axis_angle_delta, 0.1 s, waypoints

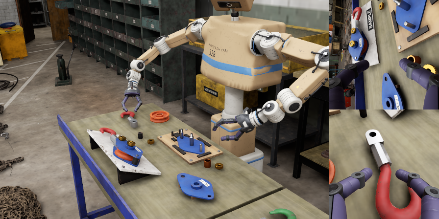R 453 -350 56, 42 69 -59, 86 -51 0, 36, tips 0 -26 146, 0 26 147. L 343 337 157, 57 -65 -50, -59 10 -80, 46, tips 0 32 146, 0 -31 146. Base. Camera 1146 1408 807, -42 -82 -37, -88 47 -4

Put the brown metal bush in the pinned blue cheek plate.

right position: 0.0 0.0 0.1; gripper: 3.6; thumb: 0.0 0.0 0.0; index: 0.0 0.0 0.0
left position: 1.1 0.2 -2.5; rotation: -0.48 0.65 0.58 27.4; gripper: 4.6; thumb: 0.0 0.0 0.1; index: 0.0 0.0 0.0
base: 0.0 0.1 0.1
